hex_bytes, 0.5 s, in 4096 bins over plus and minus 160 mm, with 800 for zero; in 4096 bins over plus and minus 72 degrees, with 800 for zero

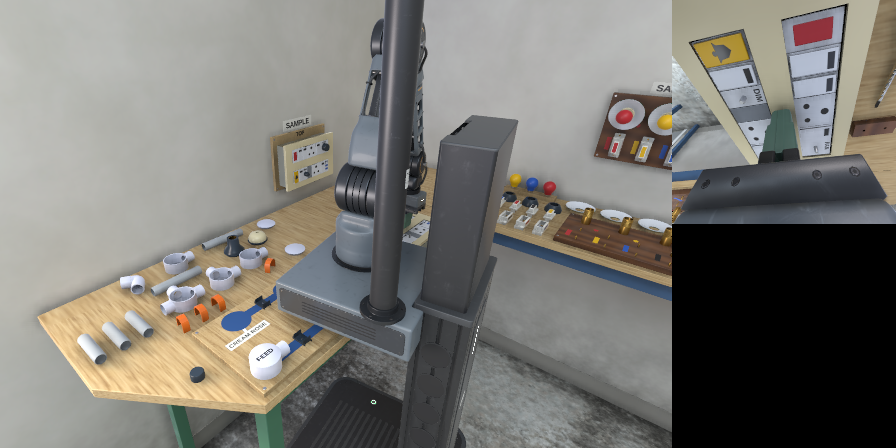R 207 538 1041, 0 100 0, -76 0 64, 0. Base. Camera 626, 0 46 89, 100 0 0

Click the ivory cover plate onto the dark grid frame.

8017FF887800800800FFF800800800
